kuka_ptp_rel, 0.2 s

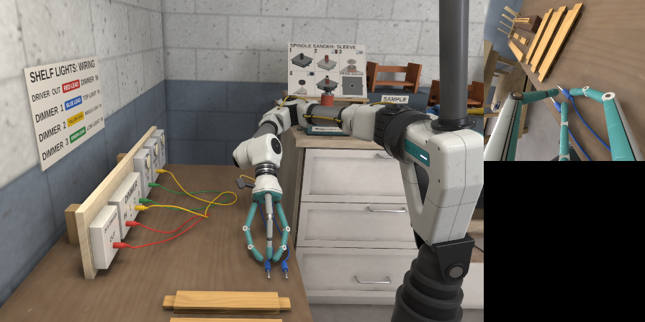R joints 99 54 -101 120 -70 38 -40, 456 51 29, 0 74 -67, -1 -67 -74, 26, tips 0 -20 199, 17 10 200, -17 10 200. Torso joints 184. Base. Camera 542 757 529, -2 -94 -35, -100 1 3

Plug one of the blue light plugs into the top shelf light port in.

PTP_REL {A1 -0.62, A2 -0.58, A3 -0.23, A4 -0.35, A5 -0.74, A6 -0.58, A7 0.21}
GRIP(26.5)
